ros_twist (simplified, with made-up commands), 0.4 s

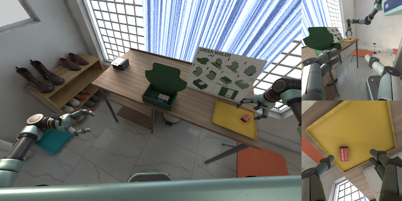R 466 -599 865, 9 0 -100, 82 56 8, 87, tips 0 -52 145, 12 51 146, -12 51 146. L 396 296 931, 2 -100 -4, -99 -1 -14, 66, tips 0 42 146, 12 -41 146, -12 -41 147. Base. Head -2 52. Camera 127 -3 1435, 61 -2 -79, -3 -100 0

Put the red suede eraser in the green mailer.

right_twist: {linear: {x: -0.024, y: -0.073, z: -0.002}, angular: {x: 0.03, y: 0.19, z: -0.12}}
right_gripper: {position: 0.086}
right_thumb: {thumb_x: 0.000, thumb_y: 0.000, thumb_z: 0.000}
right_index: {index_x: 0.000, index_y: 0.000, index_z: 0.000}
right_middle: {middle_x: 0.000, middle_y: 0.000, middle_z: 0.000}
left_twist: {linear: {x: 0.001, y: -0.001, z: 0.000}, angular: {x: 0.00, y: 0.00, z: 0.00}}
left_gripper: {position: 0.066}
left_thumb: {thumb_x: 0.000, thumb_y: 0.000, thumb_z: 0.000}
left_index: {index_x: 0.000, index_y: 0.000, index_z: 0.000}
left_middle: {middle_x: 0.000, middle_y: 0.000, middle_z: 0.000}
cmd_vel: {linear: {x: 0.000, y: 0.000}, angular: {z: 0.000}}
head: {pan: 0.00, tilt: 0.00}
